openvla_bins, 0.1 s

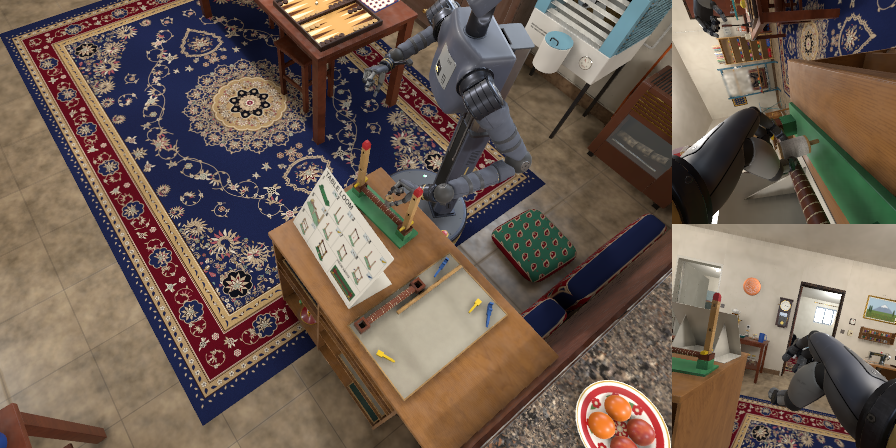R 153 -578 1870, -31 95 11, -62 -11 -78, 31, tips 15 15 124, 15 79 125, 7 44 74, -10 40 66, -21 39 60. L 218 -99 1713, -80 50 34, 31 83 -47, 14, tips 16 -27 124, 16 -65 125, 7 -45 63, -10 -43 56, -22 -42 51. Base. Camera 1499, 4 -50 -87

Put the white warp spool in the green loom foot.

128 128 128 128 128 128 82 128 128 128 128 128 128 128 128 128 128 128 128 128 128 128 128 128 128 128 128 128 0 128 128 128 128 128 128 128 128 128 128 128 128 128 128 128 128 128 128
